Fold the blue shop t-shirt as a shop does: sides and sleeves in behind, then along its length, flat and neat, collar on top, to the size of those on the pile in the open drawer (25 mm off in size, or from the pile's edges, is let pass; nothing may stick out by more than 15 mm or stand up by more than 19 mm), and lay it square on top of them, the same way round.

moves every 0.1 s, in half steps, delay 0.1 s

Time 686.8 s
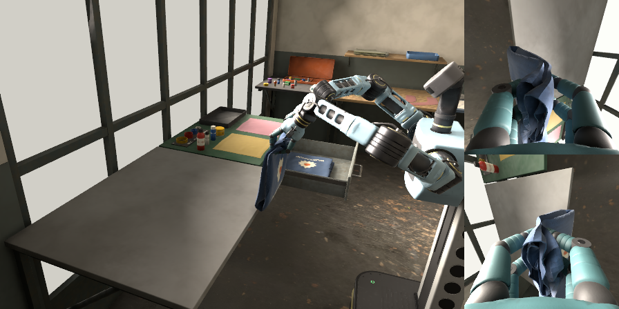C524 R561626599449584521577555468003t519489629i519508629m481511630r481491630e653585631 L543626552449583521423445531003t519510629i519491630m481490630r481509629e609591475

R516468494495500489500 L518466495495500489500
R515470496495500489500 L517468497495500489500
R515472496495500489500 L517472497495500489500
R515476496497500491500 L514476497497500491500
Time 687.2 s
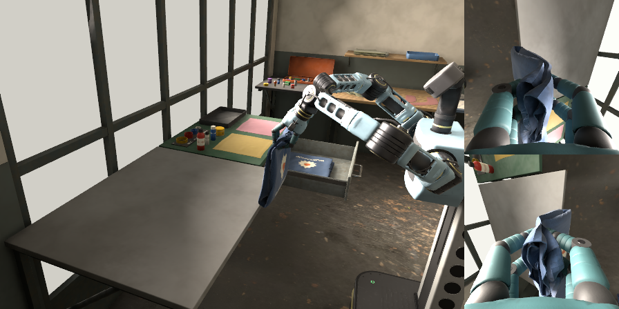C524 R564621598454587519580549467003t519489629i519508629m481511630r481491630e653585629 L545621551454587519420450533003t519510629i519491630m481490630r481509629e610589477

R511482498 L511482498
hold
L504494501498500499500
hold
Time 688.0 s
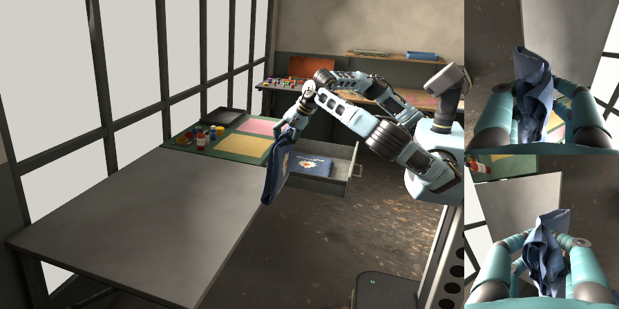C524 R565619598457588518582547466003t519489629i519508629m481511630r481491630e653584628 L546619551457588518418453533003t519510629i519491630m481490630r481509629e610588479

hold
hold
hold
hold
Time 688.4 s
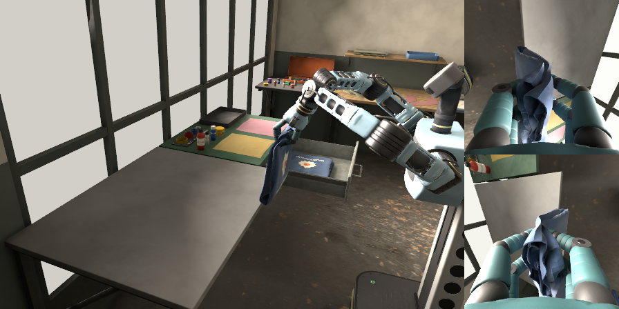C524 R565619598457588518582547466003t519489629i519508629m481511630r481491630e653584628 L546619551456588518418453533003t519510629i519491630m481490630r481509629e610588479

hold
hold
hold
R507498504498496496500 L514498500499496497500
R510498509496490495500 L528496502498490496500
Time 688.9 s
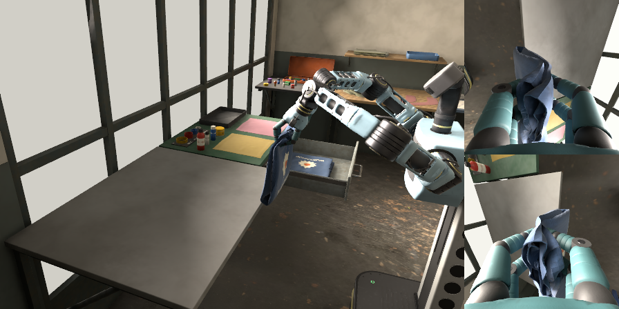C524 R565619598457588518582547466003t519489629i519508629m481511630r481491630e653584628 L546619551457588517418453533003t519510629i519491630m481490630r481509629e610588479

R513496513496486492500 L538496504497486493500
R514496515496484492500 L544494506497484491500
R516496516497482491500 L550494508496482488500e507482514
R516496516498480489500 L553496507496480488500e508480517
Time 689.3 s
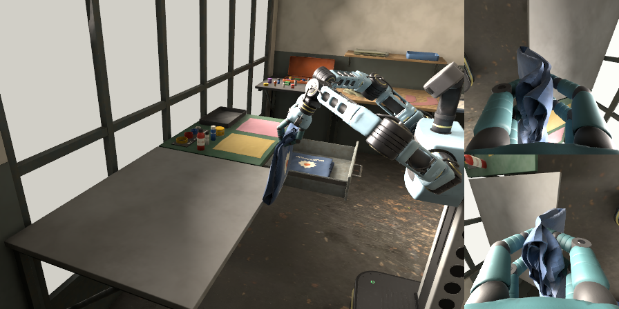C524 R566618599459590513586543471003t519489629i519508629m481511630r481492630e654585631 L551619551459590513414457528003t519510629i519491630m481490630r481509629e611586479

R518496517496480488500 L557496509496478485500e508480520
R518496517497478486500 L560496511496476485500
R518496520497478486500 L561496513497476483500
R519496522498476484500 L565496515497474483500
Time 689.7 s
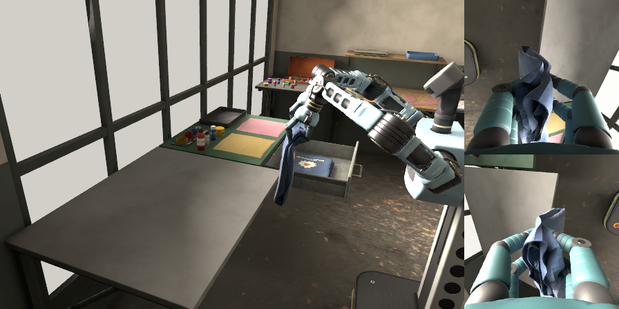C524 R568618602464593507591537481003t519489629i519508629m481511630r481492630e654586633 L560618553464593507408464518003t519509629i519491630m481490630r481509629e612583482

R520496521497474483500 L566494516498472482500
R520496521498472482500 L568496517498472482500
R520496521498470482500 L570496521499470480500
R520498523501470481500 L570498521499470480500e508484527
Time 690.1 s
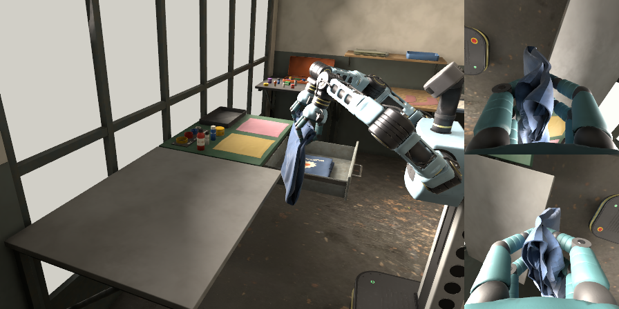C524 R571618605472596501596528494003t519489629i519508629m481511630r481492630e653588635 L570618555473596501404473504003t519509629i519491630m481490630r481509629e613581485

R520498523501468481500 L573496525501468481500
R520498523501468481500 L571496527502468479500
R520498523502466479500 L574498530502466479500
R521498522505466479500 L572498532505466479500
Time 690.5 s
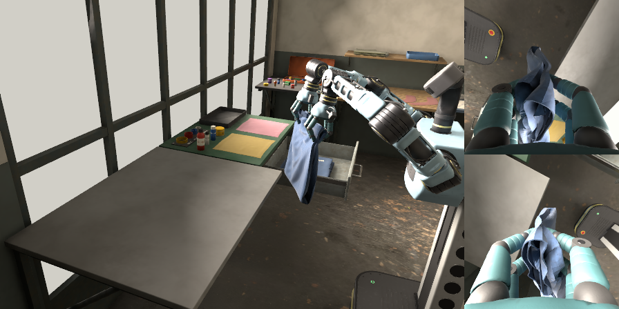C524 R574618609482598497598518510003t519489629i519508629m481511630r481492630e652589634 L582618559483599498402483487003t519509629i519491630m481490630r481509629e614579489

R521498522505464479500 L575500536505466479500
R521500522506462480500 L575500539507464478500e505490525
R521500522507462478500 L576500542507464478500e506490526
R521502522509460480500 L576500544509464480500e508490524
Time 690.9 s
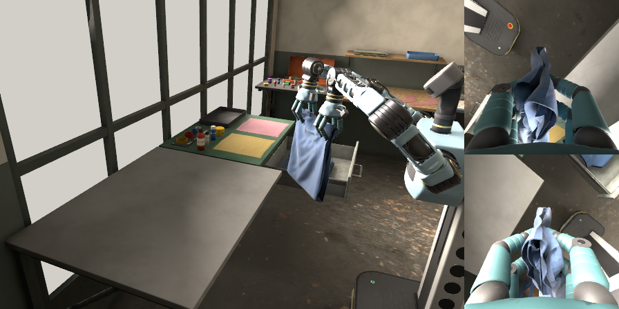C524 R577618612494600497595507530003t519490629i519508629m481511630r481492630e650590631 L593618565494600498405494469003t519509628i519491630m481490630r481509629e615577493

R521502522510460478500 L575500546509464480500e506492523
R520502521512460479500 L576502549511464481500e506492523
R520502521512462479500 L575502550511464481500e504494522
R520502521513462480500e493496464 L572502554512464482500e507496522
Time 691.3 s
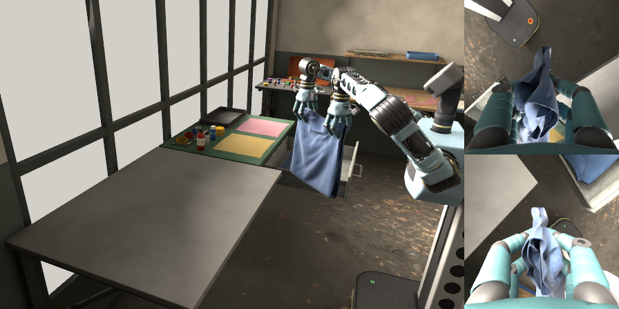C524 R580618616506600503587494550003t519490629i519509629m481511630r481492630e648591626 L605618572505600503413506451003t519509628i519490630m481490630r481509629e617575497

R521502522514462483500e498488467 L570502554512464482500e505496521
R521500522516464484500e503484473 L567502555514466483500e498504518
R523502523516466484500e505486482 L564502555516468484500e490510518
R523502520516466484500e505486489 L561502556516468484500e489512517
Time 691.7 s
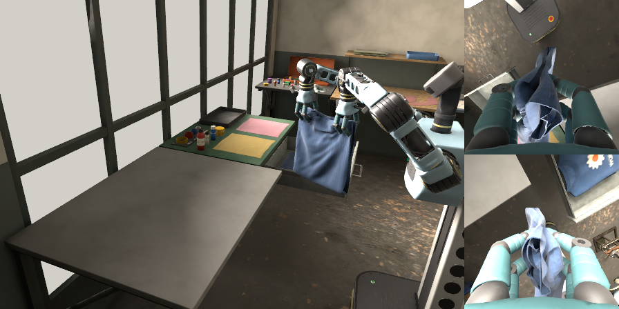C524 R583619620514598512574482565003t519490629i519509629m481511630r481492630e648589622 L616619581513599511425517436003t518509628i519490630m481490630r481509629e617575500

R523504520516468484500e507486500 L557502555517470485500e490516518
R523504520516470487500 L554504556517470485500e486516517
R524504521517472490500 L552504555516472487500
R524504518517474492500 L551504554516472487500
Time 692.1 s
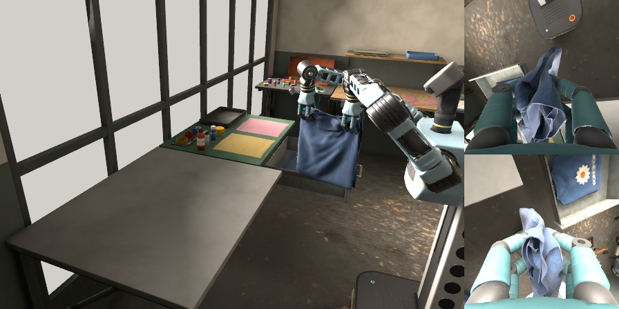C524 R586619623518596523560470575003t519490629i519509629m481511630r481492630e650586623 L625619590518596521438528426003t518509628i519490630m481490630r481509629e616577503

R524504518519476493500 L549504552517474490500
R524504518518476495500 L545504552517476490500
R522504517518478495500 L543504551517478490500
R523504516517480497500 L540504549516480491500e495510518
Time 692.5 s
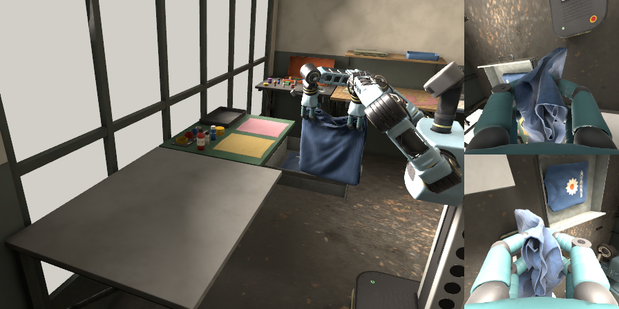C524 R590620626518592535548461578003t519490629i519509629m481511630r481492630e654583626 L632620599520593532451537421003t518509628i519490630m481490630r481509629e616577506

R522504515516482498500 L538504547516480491500
R520504513516484498500 L535504545514482493500
R518504512513484499500 L531504543514482493500
R518502512513486499500 L529504539513484495500
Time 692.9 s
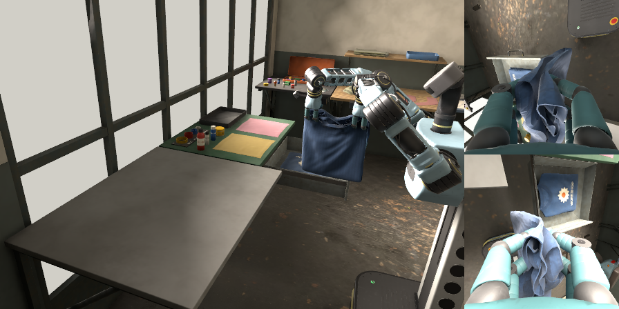C524 R592621629515588544540454579003t519490629i519509629m481511630r481492630e657580629 L638621607520589541461545420002t518509628i519490630m481489630r481509629e616577509

R517502511513486499500 L527504535512484496500
R515502510512488501500 L524502533512486496500
R510502507 L518502524
L511500512
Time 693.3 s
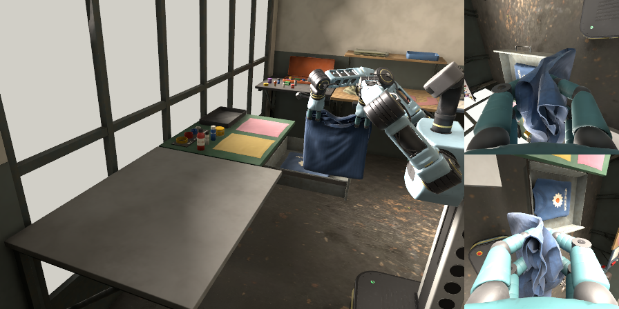C524 R595621631512585551534448579003t519490629i519509629m481511630r481492630e660578631 L642622613518586548469551420002t518509628i519490630m481489630r481509629e618577512

hold
hold
hold
R504498498
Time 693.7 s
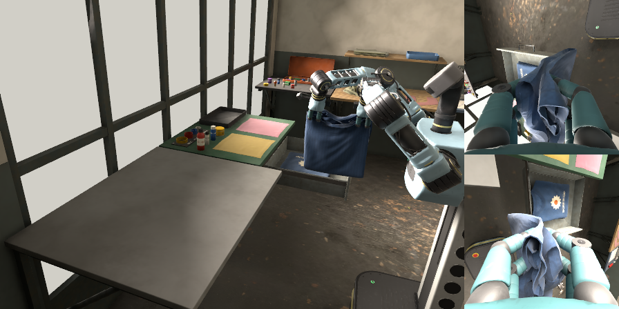C524 R595622632511585552533448578003t519490629i519509629m481511630r481492630e660578632 L642622614518585549470553420002t518509628i519490630m481489630r481509629e618577512

hold
L501498496
hold
hold
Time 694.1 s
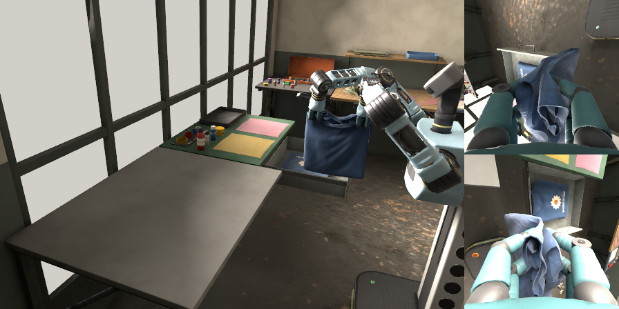C524 R595622632511585552534448578003t519490629i519509629m481511630r481492630e660578632 L642622614518585549470553420002t518509628i519490630m481489630r481509629e618577512

hold
hold
hold
hold
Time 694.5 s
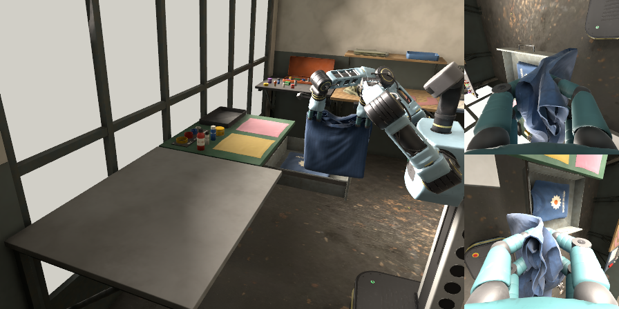C524 R595622632511585552534448578003t519490629i519509629m481511630r481492630e660578632 L642622614518585549470553420002t518509628i519490630m481489630r481509629e618577512

hold
hold
hold
hold
hold
hold
hold
hold
hold
hold
hold
hold
hold
hold
hold
hold
hold
hold
Lm500528483
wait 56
B502497500
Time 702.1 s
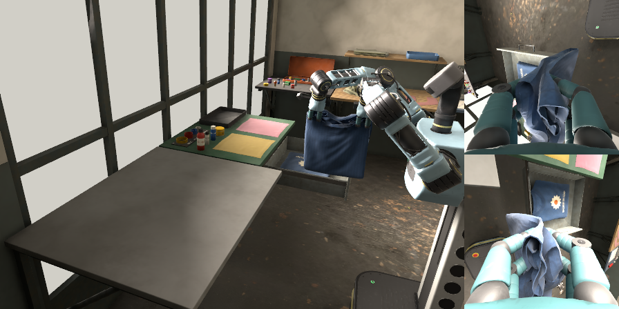C524 R595622632511585552534448578003t519490629i519509629m481511630r481492630e660578632 L642622614518585549470553420002t518509628i519490630m481489630r481509629e618577512

B505489500
B508480500
B512471500
B515462500
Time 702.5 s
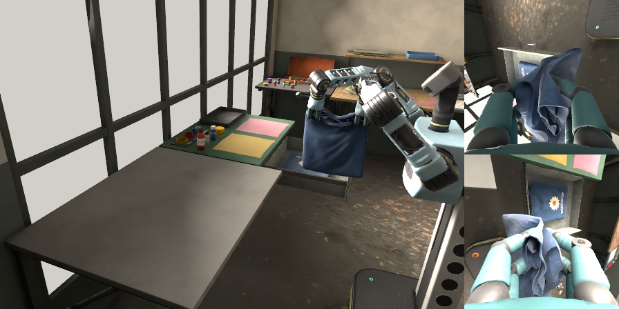C524 R595621639511585552533447578003t519490629i519509629m481511630r481492630e660578640 L642622621518585550470553421002t518509628i519490630m481489630r481509629e617577520

B518455500
B521449500
B523444500
B525440500
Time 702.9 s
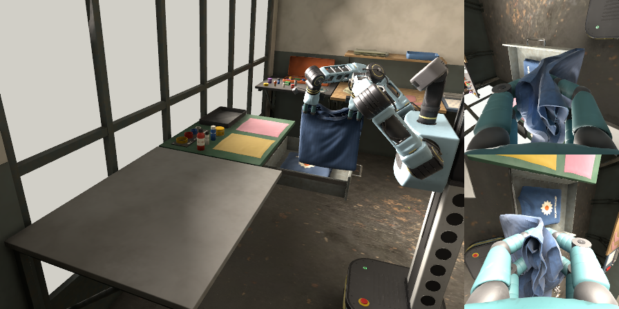C524 R594622663511585552533448578003t519490629i519509629m481511630r481492630e659578663 L641622645518585550470553420002t518509628i519490630m481489630r481509629e616577543

B526437500
B526436500
B526436500
B526437500
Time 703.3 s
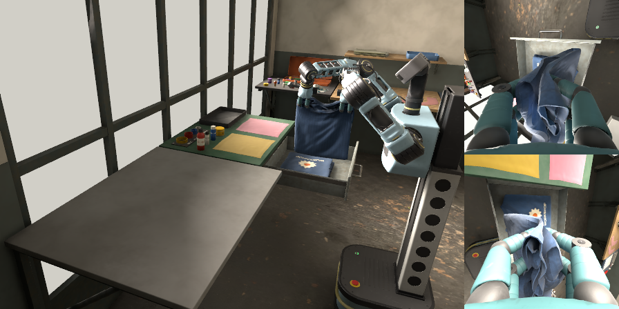C524 R592622693511585552534448578003t519490629i519509629m481511630r481492630e658578693 L640622675518585549470553420002t518509628i519490630m481489630r481509629e615577572

B525440500
B523444500
B521449500
B518456500
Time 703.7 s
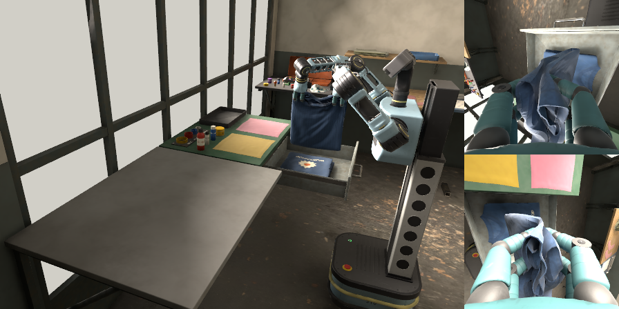C524 R591622720511585552534448579003t519490629i519509629m481511630r481492630e656578719 L639622702518585549470552420002t518509628i519490630m481489630r481509629e614577599

B515463500
B512471500
B508479500
B504489499
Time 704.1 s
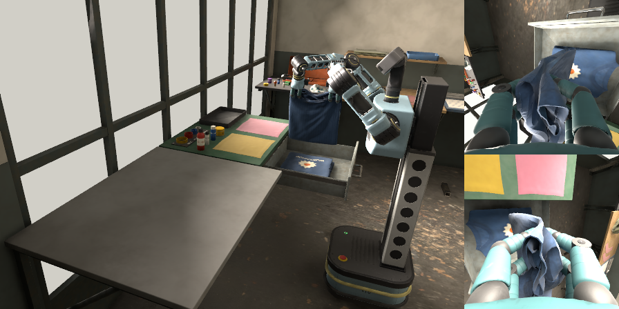C524 R591622734511585552534448579003t519490629i519509629m481511630r481492630e656578733 L638622716518585549470552420002t518509628i519490630m481489630r481509629e613577613

hold
hold
hold
hold
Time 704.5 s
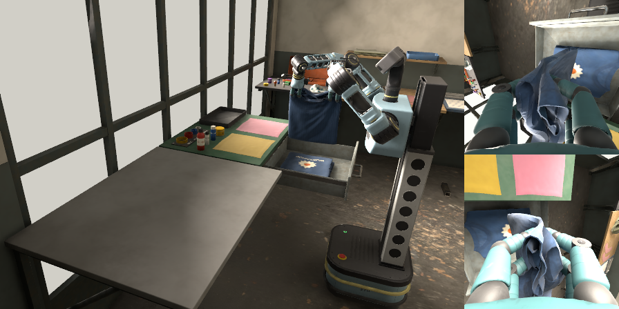C524 R591621734511585552534448578003t519490629i519509629m481511630r481492630e656578734 L638621716518585550470553421002t518509628i519490630m481489630r481509629e613577614

hold
hold
R502498497
hold
